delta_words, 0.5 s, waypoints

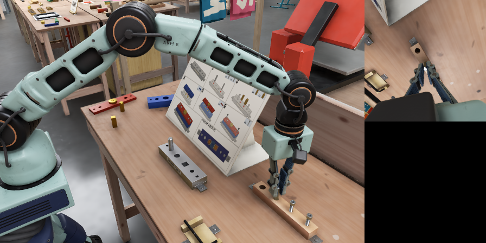R 227 560 557, 0 100 0, 96 0 28, 10. Base. Camera 1506, -2 53 85, 100 4 0

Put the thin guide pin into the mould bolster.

R left 10 up 40 away 10 tipaway 0 close 10 B500500500
